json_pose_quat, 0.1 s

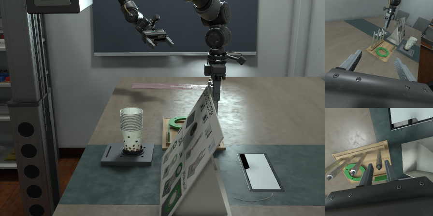R 597 -189 193, 0 0 -100, -7 -100 0, 31. L 427 324 284, 40 -86 -31, -91 -42 2, 88. Base. Camera 352 -1556 625, 4 94 -33, 100 -4 -1
{"right": {"position": [0.597, -0.189, 0.193], "rotation": [0.000, 0.999, -0.034, -0.001], "gripper": 0.031}, "left": {"position": [0.427, 0.324, 0.284], "rotation": [0.321, 0.686, -0.432, 0.490], "gripper": 0.088}, "base": [0.000, 0.000, 0.000]}

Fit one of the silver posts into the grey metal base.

{"right": {"position": [0.597, -0.189, 0.190], "rotation": [0.000, 0.999, -0.034, 0.000]}}
